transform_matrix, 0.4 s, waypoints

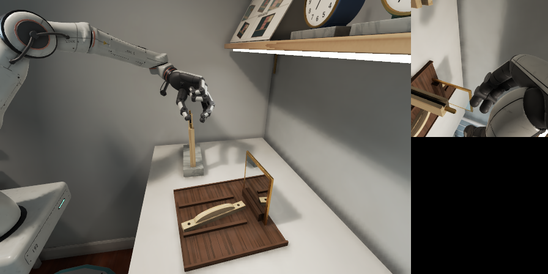R 656 193 1063, -10 -84 -54, 99 -7 -8, 33, tips 22 40 177, 33 94 179, 9 94 178, -15 57 93, -30 55 84. Base. Camera 540 -475 1291, 20 88 -42, 97 -23 -2
matrix: -0.031 0.995 -0.097 0.656 0.543 -0.065 -0.837 0.193 -0.839 -0.079 -0.538 1.063; gripper: 0.033; thumb: 0.022 0.040 0.177; index: 0.033 0.094 0.179; middle: 0.009 0.094 0.178; ring: -0.015 0.057 0.093; little: -0.030 0.055 0.084
base: 0.000 0.000 0.000

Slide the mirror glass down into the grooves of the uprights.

matrix: -0.065 0.993 -0.102 0.707 0.760 -0.017 -0.649 0.111 -0.646 -0.120 -0.754 1.066; gripper: 0.034; thumb: 0.022 0.039 0.177; little: -0.030 0.055 0.085
